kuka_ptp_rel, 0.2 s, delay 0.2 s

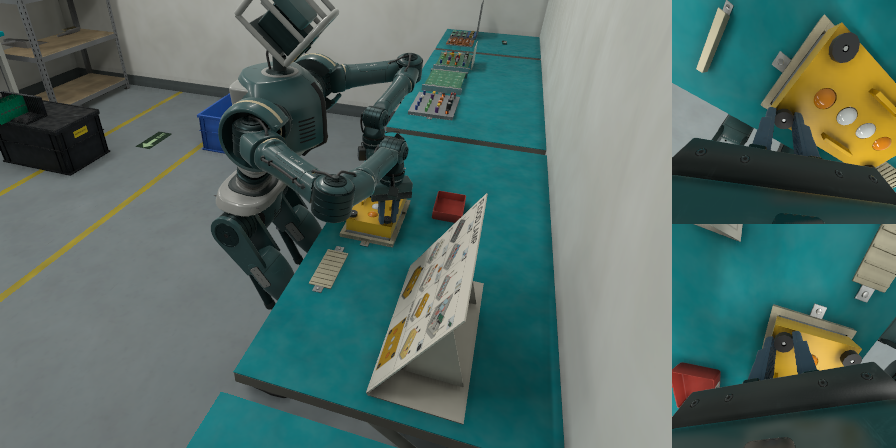R joints 85 35 -92 116 -96 87 -38, 380 -96 77, 1 0 -100, -87 -50 0, 25. L joints 97 34 -105 135 -94 77 -56, 281 94 77, 0 -1 -100, 39 -92 1, 24. Torso joints 347. Base. Camera 583 -1194 826, -25 78 -57, 95 32 2

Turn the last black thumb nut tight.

R: PTP_REL {A1 -1.21, A2 0.04, A3 0.84, A4 -0.08, A5 -0.79, A6 0.44, A7 23.80}
R: GRIP(19.8)
L: PTP_REL {A1 0.39, A2 0.36, A3 -1.10, A4 0.45, A5 -0.95, A6 -1.18, A7 -23.81}
L: GRIP(20.7)
SET_torso({t1 2.6})
